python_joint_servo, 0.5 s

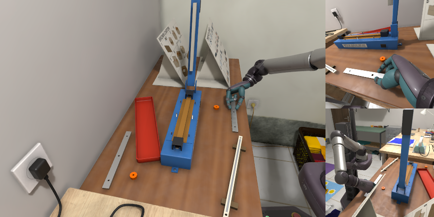R joints 104 54 38 75 24 75 -53, 288 -422 18, 18 70 -69, 96 -26 -2, 5, tips 15 33 124, 15 63 126, 7 44 65, -10 40 57, -21 38 56. Torso joints 515. Base. Camera 607 360 596, 1 -81 -59, -100 1 -4
arm.servo_j([1.819, 0.943, 0.667, 1.316, 0.428, 1.316, -0.924])
arm.gripper.move(0.005)
arm.move_thumb(0.015, 0.033, 0.124)
arm.move_index(0.015, 0.063, 0.126)
arm.move_middle(0.007, 0.044, 0.065)
arm.move_ring(-0.010, 0.040, 0.057)
arm.move_little(-0.021, 0.038, 0.056)
torso.move(0.515)
base.move(0.000, 0.000, 0.000)

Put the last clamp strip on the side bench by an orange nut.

arm.servo_j([1.818, 0.945, 0.668, 1.316, 0.427, 1.316, -0.921])
arm.gripper.move(0.000)
arm.move_thumb(0.018, 0.061, 0.113)
arm.move_index(0.021, 0.034, 0.114)
arm.move_middle(0.007, 0.043, 0.069)
arm.move_ring(-0.010, 0.041, 0.062)
arm.move_little(-0.021, 0.040, 0.056)
